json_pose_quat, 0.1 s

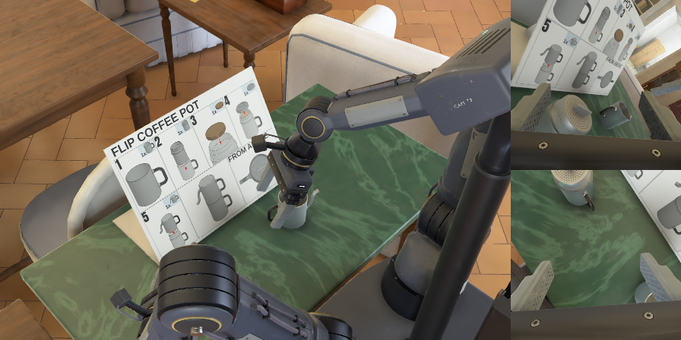R 351 20 198, 18 34 -92, 88 -48 0, 93. L 387 233 166, 65 -75 -14, -45 -52 72, 94. Camera -210 614 1121, 50 -49 -71, -70 -72 1
{"right": {"position": [0.351, 0.020, 0.198], "rotation": [0.103, -0.842, -0.501, -0.171], "gripper": 0.093}, "left": {"position": [0.387, 0.233, 0.166], "rotation": [0.488, 0.755, -0.015, 0.437], "gripper": 0.094}}

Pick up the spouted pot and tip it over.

{"right": {"position": [0.352, -0.027, 0.184], "rotation": [0.122, -0.835, -0.493, -0.214]}, "left": {"position": [0.396, 0.217, 0.190], "rotation": [0.546, 0.744, 0.124, 0.364]}}
